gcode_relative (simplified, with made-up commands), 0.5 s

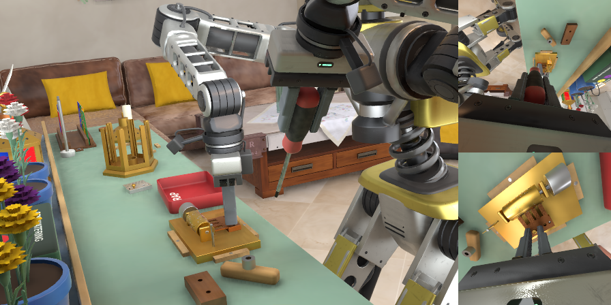R 350 5 38, 0 0 -100, -34 -94 0, 13. L 328 225 241, -1 -53 -85, 97 -21 13, 29. Base. Camera 648 797 388, -35 -90 -27, -92 38 -9

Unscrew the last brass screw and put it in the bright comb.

T1 G91 G1 X0.4 Y0.2 Z-0.2 A-0.1 B0.0 C-46.8 S6.7
T2 G91 G1 X0.0 Y0.0 Z0.0 A0.0 B0.0 C0.0 S18.8
